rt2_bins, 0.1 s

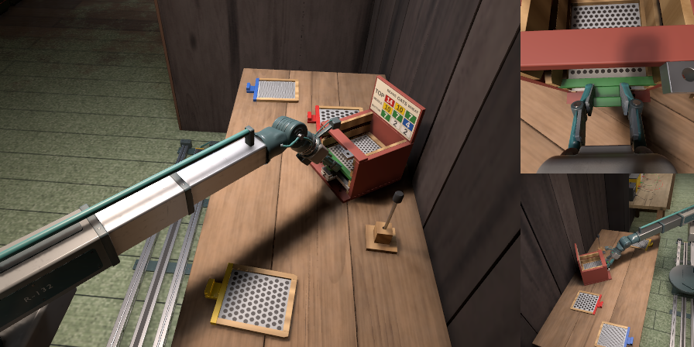R 736 676 90, 57 37 -74, 54 -84 0, 39. Base. Camera 618 -175 868, -8 71 -70, 99 10 -1

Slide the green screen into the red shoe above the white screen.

0 128 128 128 128 129 128 116 128 128 128
